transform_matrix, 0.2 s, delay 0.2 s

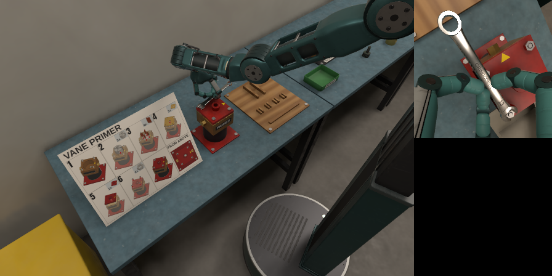R 531 -41 161, -33 -9 -94, -18 98 -3, 7, tips 0 -8 135, 18 10 137, -7 4 136. Base. Camera 96 670 950, 34 -52 -78, -85 -53 -2
matrix: -0.927 -0.184 -0.326 0.531 -0.162 0.982 -0.094 -0.041 0.338 -0.035 -0.940 0.161; gripper: 0.007; thumb: 0.000 -0.008 0.135; index: 0.018 0.010 0.137; middle: -0.007 0.004 0.136
base: 0.000 0.000 0.000

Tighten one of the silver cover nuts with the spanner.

matrix: -0.939 0.065 -0.337 0.514 0.073 0.997 -0.012 -0.036 0.336 -0.036 -0.941 0.162; gripper: 0.000; thumb: 0.000 -0.007 0.135; index: 0.012 0.007 0.133; middle: -0.003 0.002 0.133
base: 0.000 0.000 -0.001
